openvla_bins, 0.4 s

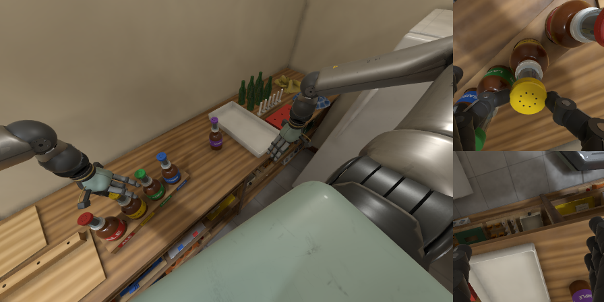R 267 -13 717, 1 61 79, -85 42 -31, 126, tips 0 -75 145, 23 74 147, 0 74 147, -23 74 147. L -419 157 583, 1 61 80, -99 11 -7, 33, tips 0 26 143, 23 -78 145, 0 -25 145, -23 -78 145. Base. Camera 1656, 0 -61 -79

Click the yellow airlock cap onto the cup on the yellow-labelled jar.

128 128 129 128 128 128 255 128 128 128 128 128 128 128 128 128 128 128 128 128 123 122 128 128 128 37 128 128 128 128 128 128 128 128 128 128 128 128 128 128 128
